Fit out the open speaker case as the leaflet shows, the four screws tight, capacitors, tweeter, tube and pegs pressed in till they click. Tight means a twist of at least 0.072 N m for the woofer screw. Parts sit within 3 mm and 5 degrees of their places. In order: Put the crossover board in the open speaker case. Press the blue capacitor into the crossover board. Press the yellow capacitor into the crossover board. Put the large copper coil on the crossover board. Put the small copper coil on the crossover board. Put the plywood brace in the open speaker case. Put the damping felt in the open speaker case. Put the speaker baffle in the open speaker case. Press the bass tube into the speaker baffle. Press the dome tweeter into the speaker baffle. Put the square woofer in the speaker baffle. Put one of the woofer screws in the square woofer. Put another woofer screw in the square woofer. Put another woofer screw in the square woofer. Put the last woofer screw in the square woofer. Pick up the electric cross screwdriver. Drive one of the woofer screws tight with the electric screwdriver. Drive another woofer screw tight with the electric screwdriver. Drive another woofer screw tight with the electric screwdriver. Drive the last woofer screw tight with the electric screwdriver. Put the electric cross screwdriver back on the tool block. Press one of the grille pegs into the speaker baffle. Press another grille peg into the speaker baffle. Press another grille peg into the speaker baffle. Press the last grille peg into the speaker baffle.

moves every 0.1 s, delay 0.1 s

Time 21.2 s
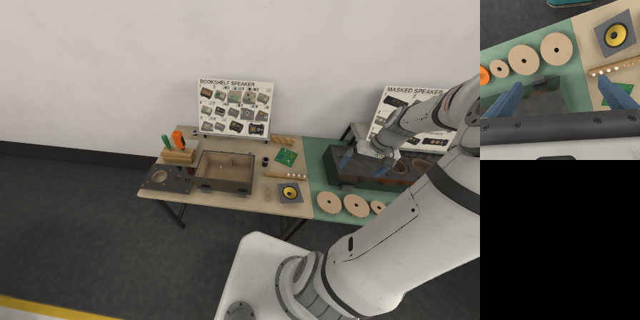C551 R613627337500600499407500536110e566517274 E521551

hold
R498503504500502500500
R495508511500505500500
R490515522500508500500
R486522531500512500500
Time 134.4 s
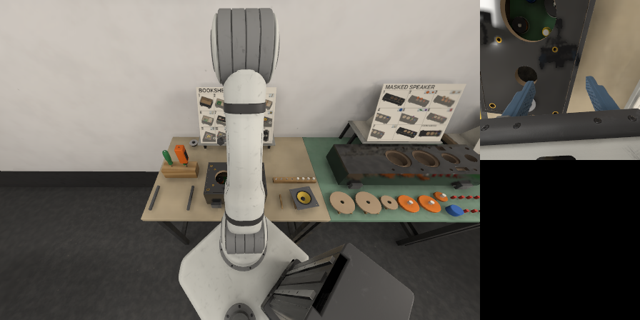C551 R493656376500600500475500597074e500521322 E455551

R443497512
R442498512
R442499513
R443499515
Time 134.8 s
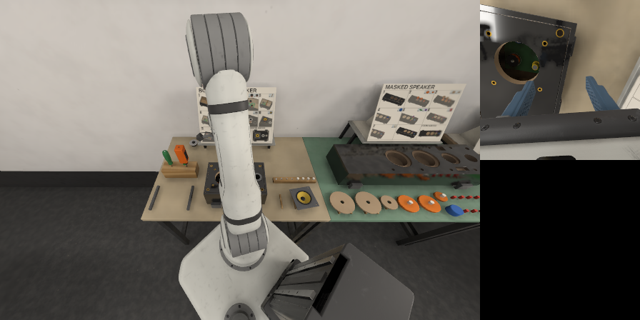C551 R473655380501600500475500597074e489523325 E455551

R444499518
R446499524
R449499530
R454499536
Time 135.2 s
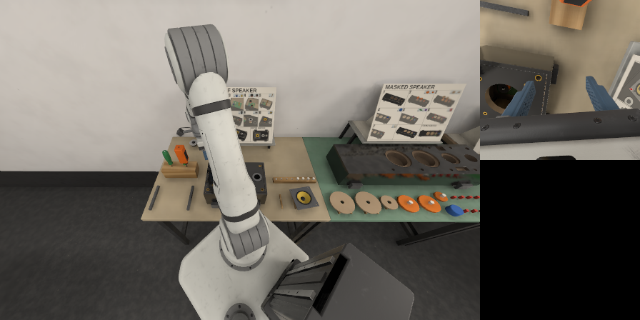C551 R451655389501600500475500597074e479529331 E455551

R458499540
R464499545
R468499549
R473499552
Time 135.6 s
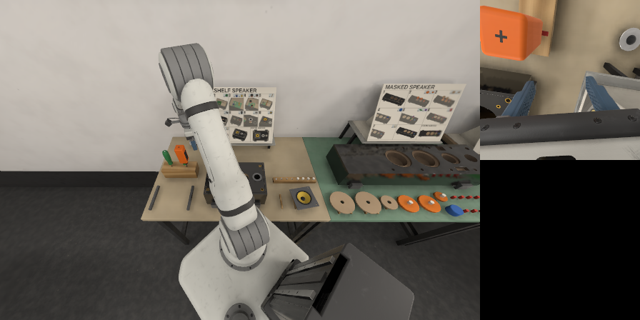C551 R436655407501600500475501597074e471539342 E455551

R476499553
R478502554
R479506553
R480516551
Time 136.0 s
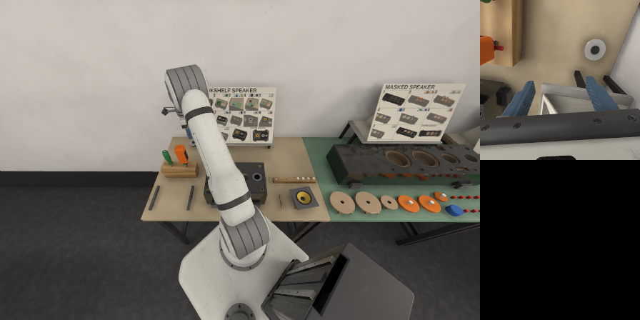C551 R427656428501600499475501597074e465555355 E455551

R481526547
R485539537
R489547528
R493552517
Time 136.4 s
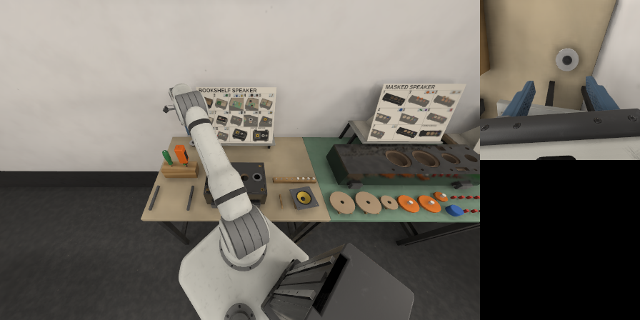C551 R421670444501600499475501597074e460580366 E455551

R496552509
R499544503
R500531501
R500516500
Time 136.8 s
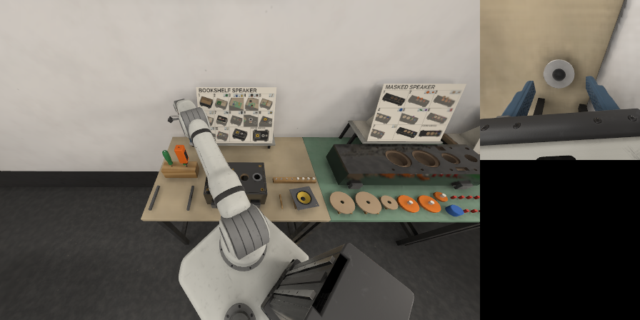C551 R420687446501600499475501597074e459594369 E455551

hold
hold
hold
hold
R502508500
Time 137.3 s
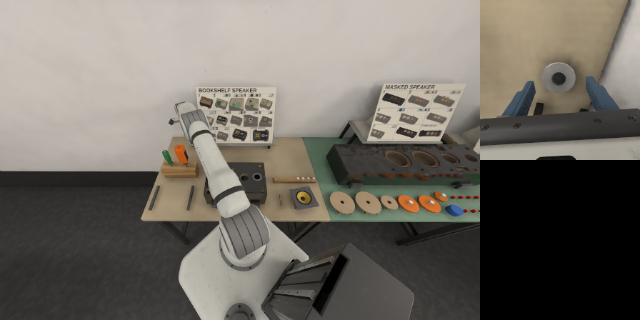C551 R419689446500600500475500597074e458594369 E455551

R504516499
R504520499
R502516499
R500509500
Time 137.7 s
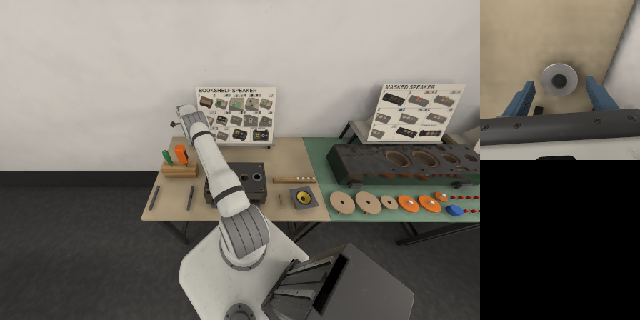C551 R421695446500600500475500597074e459598370 E455551

R500503500
hold
R500499500500500500460
R500500500500500500460
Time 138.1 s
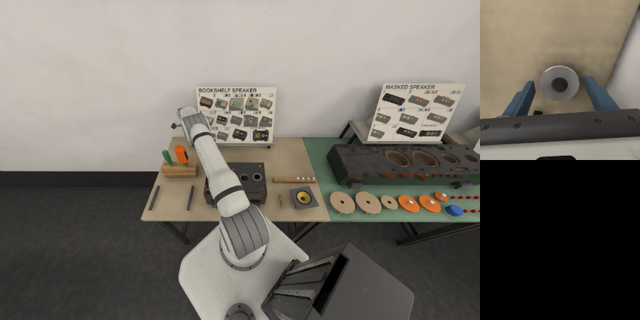C551 R421696446500600500475500597074e459599370 E455551

R500500500500500500460
R500499500500500500460
R500499500500500500490
R500499500500500500490
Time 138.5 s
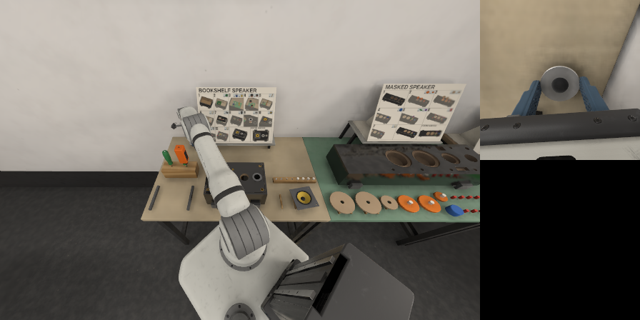C551 R421696446500600500475500597056e459599370 E455551

R500499499500500500490
hold
hold
hold
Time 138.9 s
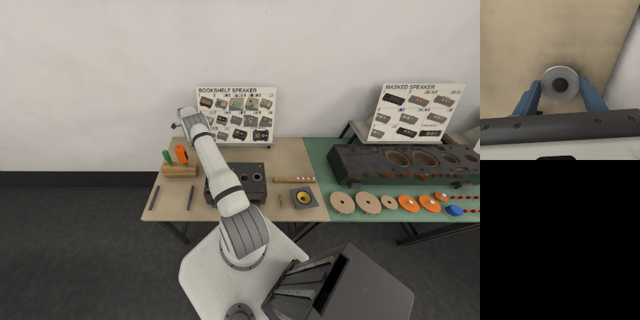C551 R421696446500600500475500597056e459599370 E455551

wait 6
R501489500
R501477499
R500460500
R500450499
R500442500
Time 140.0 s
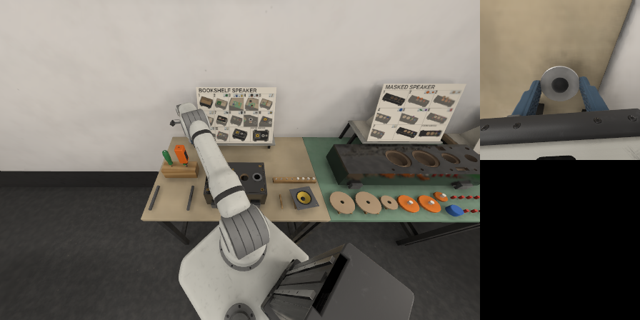C551 R421686446500600500475500597056e459589368 E455551

R501441499
R501440499
R500441499
R501440497
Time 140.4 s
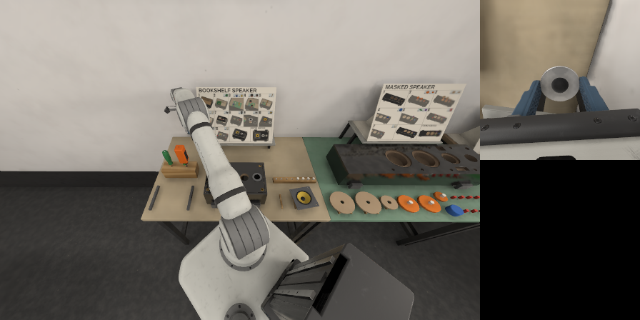C551 R421662446500600500475500597056e461577365 E455551

R502442493
R506445483
R509452472
R513463460
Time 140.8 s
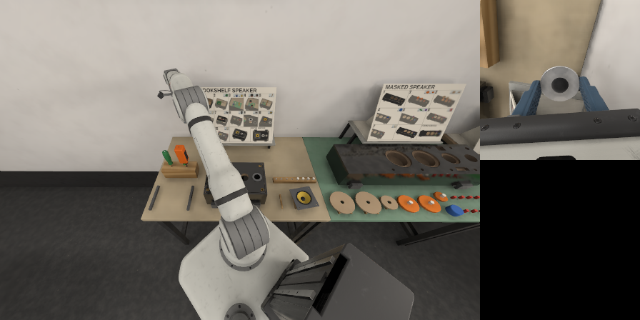C551 R422640441500600500475500597056e464561358 E455551

R516477451
R518491446
R519499444
R519505444
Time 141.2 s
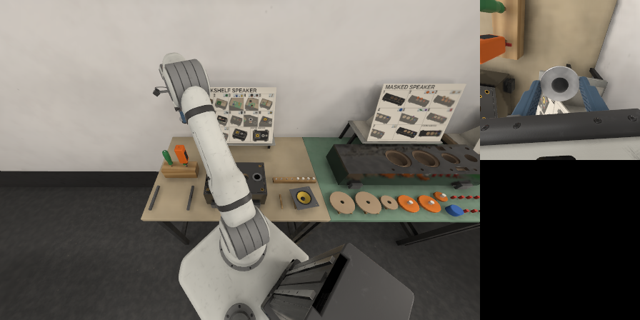C551 R428632422500600500475500597056e470540342 E455551

R519507445
R521508446
R524508447
R529508450
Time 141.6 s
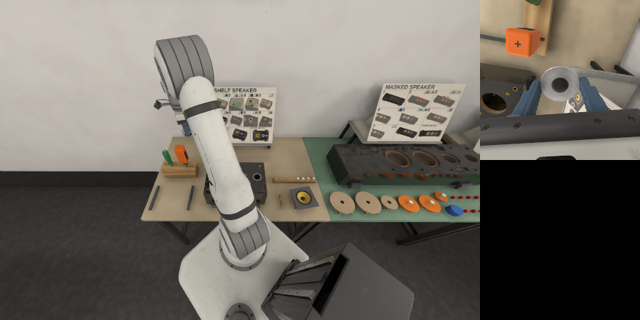C551 R436635400500600500475500597056e477527328 E455551

R534509453
R540509458
R544509462
R548508468
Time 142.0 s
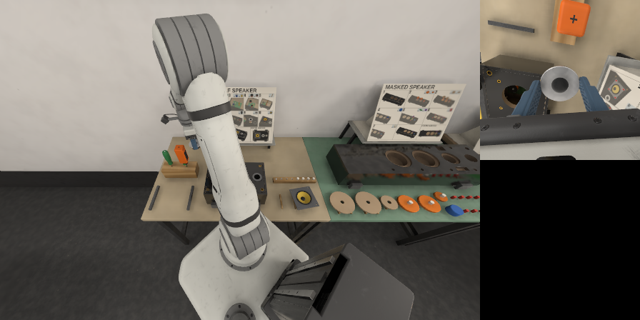C551 R451639382500600500475500597056e485520316 E455551

R551508472
R553508476
R554508479
R555508481
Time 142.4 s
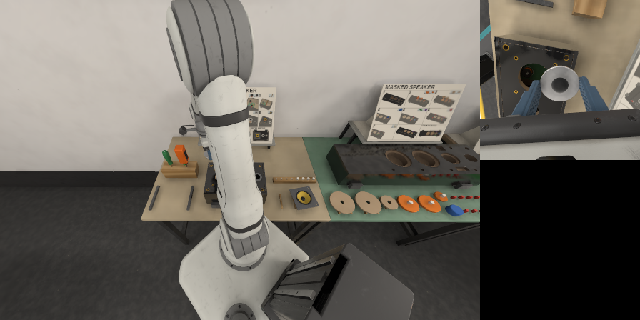C551 R471642370500600500475500597056e494516308 E455551

R555510481
R555513481
R553518482
R546526485
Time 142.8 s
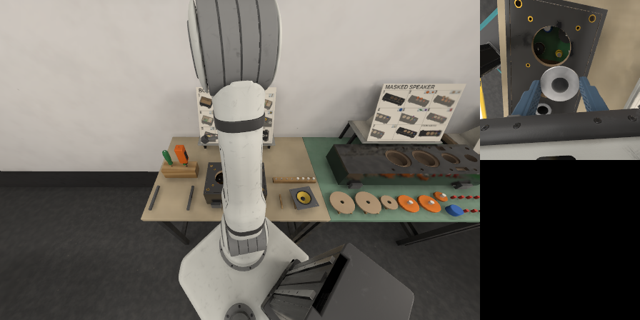C551 R493647363499600500475500597056e501515306 E455551

R537533488
R523533493
R511527497
R503516500
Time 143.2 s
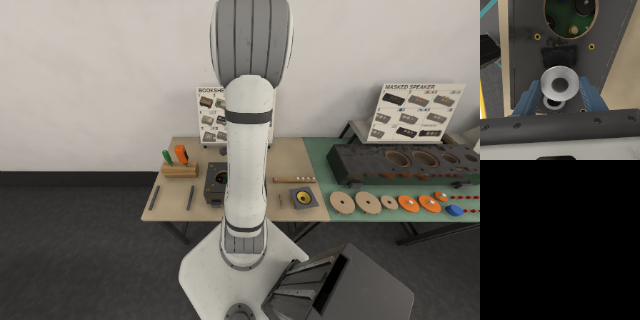C551 R506659358500600500475500597056e504518316 E455551

hold
hold
hold
R500504500
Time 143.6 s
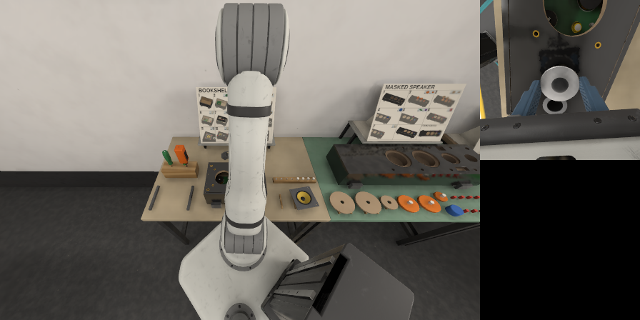C551 R506662358500600500475500597056e504519318 E455551

R500509501
R500512500
R500511500
R500511500
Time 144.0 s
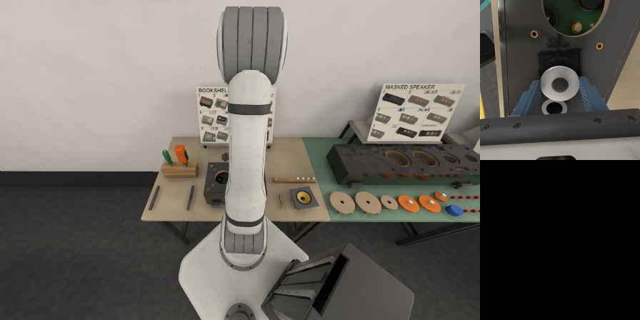C551 R506666358500600500475500597056e505521322 E455551

R500513500
R500513500
R500511500
R500509499
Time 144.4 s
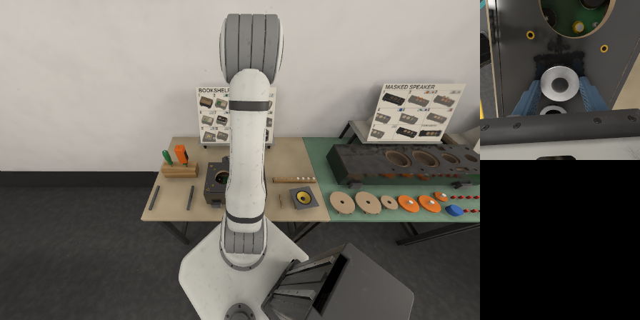C551 R506669358500600499475501597056e505523327 E455551

R500508499
R500502499
R500497499
R500495499
